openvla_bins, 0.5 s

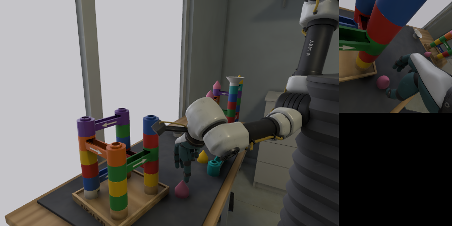R 40 169 584, -2 96 27, -20 -27 94, 56, tips 15 11 125, 24 83 125, 6 83 125, -10 40 66, -22 39 59. Base. Camera 410, 2 -96 -27

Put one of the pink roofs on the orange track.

127 149 134 128 128 128 150 128 128 128 128 128 128 128 128 128 128 128 128 128 128 128 128 128 128
